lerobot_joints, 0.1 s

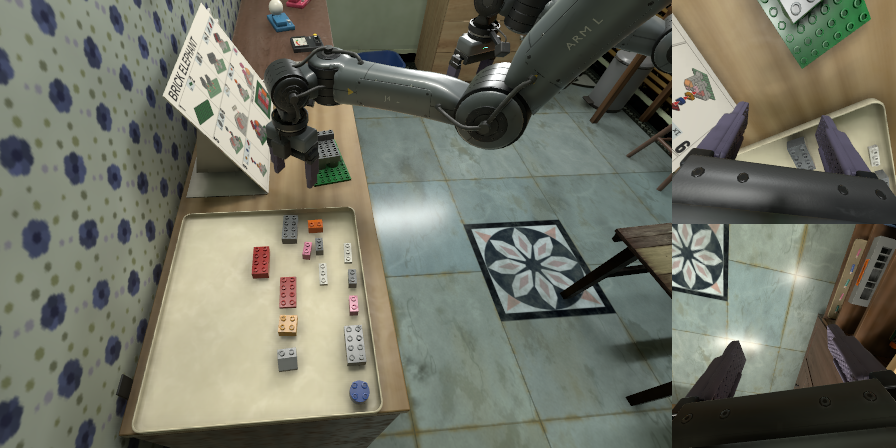R joints 15 -9 -31 78 7 -95 25, 463 6 127, 0 0 -100, 0 100 0, 94. L joints 13 6 32 74 50 -87 39, 392 526 77, 0 0 -100, -85 -53 0, 77. Torso joints 657. Base. Camera -139 708 609, 54 -29 -79, -45 -89 3
{"right_j1.pos": 15.1, "right_j2.pos": -8.7, "right_j3.pos": -31.2, "right_j4.pos": 77.7, "right_j5.pos": 6.9, "right_j6.pos": -95.1, "right_j7.pos": 25.4, "right_grip.pos": 100, "left_j1.pos": 13.4, "left_j2.pos": 6.2, "left_j3.pos": 31.9, "left_j4.pos": 73.6, "left_j5.pos": 50.5, "left_j6.pos": -87.4, "left_j7.pos": 39.0, "left_grip.pos": 82, "t1.pos": 656.6, "forward.pos": 0.0, "left.pos": 0.0, "turn_left.pos": 0.0}

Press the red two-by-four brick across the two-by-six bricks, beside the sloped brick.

{"right_j1.pos": 15.1, "right_j2.pos": -8.7, "right_j3.pos": -31.3, "right_j4.pos": 77.7, "right_j5.pos": 6.9, "right_j6.pos": -95.1, "right_j7.pos": 25.5, "right_grip.pos": 100, "left_j1.pos": 10.4, "left_j2.pos": 6.7, "left_j3.pos": 40.8, "left_j4.pos": 75.3, "left_j5.pos": 38.8, "left_j6.pos": -87.0, "left_j7.pos": 25.9, "left_grip.pos": 82, "t1.pos": 656.6, "forward.pos": 0.1, "left.pos": -0.1, "turn_left.pos": 0.0}
